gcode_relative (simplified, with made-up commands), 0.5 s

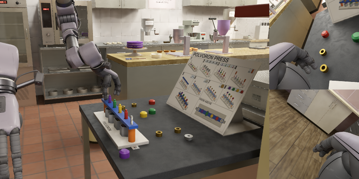R 621 59 124, 0 0 -100, 100 0 0, 96, tips 15 -12 123, 26 105 124, 5 106 125, -16 106 122, -40 102 103. L 86 419 88, 0 0 -100, 58 -81 0, 67, tips 21 -4 125, 24 -86 125, 5 -86 125, -11 -40 66, -27 -38 59. Base. Camera 1143 118 397, -90 35 -25, 36 93 0

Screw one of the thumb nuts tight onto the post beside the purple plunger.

T2 G91 G1 X-1.1 Y-0.4 Z0.0 A0.0 B0.0 C0.0 S55.1
T2 M100 (thumb) -4.3 -2.6 -0.7
